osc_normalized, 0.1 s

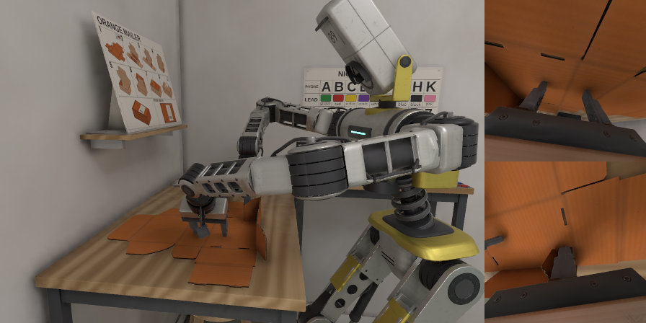R 383 -136 22, 4 17 -98, -22 -96 -18, 0. L 497 -26 18, -14 -57 -81, 97 -25 0, 68. Base. Camera 505 743 349, -12 -98 -18, -99 12 1

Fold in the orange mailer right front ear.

[-0.032, 0.052, -0.004, -0.037, 0.012, 0.000, 1.00, 0.000, 0.000, 0.000, 0.000, 0.000, 0.000, -0.27, 0.000, 0.000, 0.000]
